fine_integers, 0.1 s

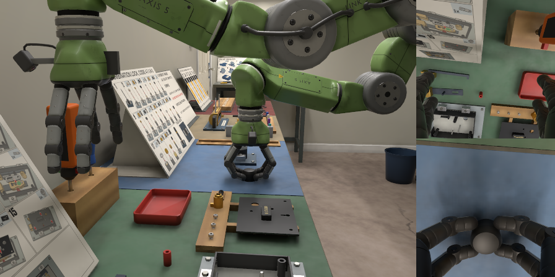R 329 -12 3, 0 0 -100, 84 55 0, 17, tips 19 -16 132, 18 17 132, -18 17 132, -18 -16 132. L 344 436 178, 0 0 -100, 54 -84 0, 126, tips 18 74 147, 18 -74 147, -18 -74 147, -18 74 147. Base. Camera -80 744 306, 56 -80 -23, -82 -58 -1
32855,-1222,300,14904,27645,-24,1725,1867,-1622,13176,1842,1703,13175,-1842,1657,13200,-1842,-1600,13156,34423,43560,17767,30125,8901,-26,12610,1842,7400,14657,1842,-7408,14653,-1842,-7408,14653,-1842,7408,14654,0,0,0

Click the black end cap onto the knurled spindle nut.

32846,-1239,188,14907,27648,-49,312,1867,-1122,12676,1842,703,12475,-1842,557,12400,-1842,-700,12456,34440,43581,17754,30126,8901,-25,12610,1842,7401,14657,1842,-7409,14653,-1842,-7409,14653,-1842,7409,14653,1,6,1
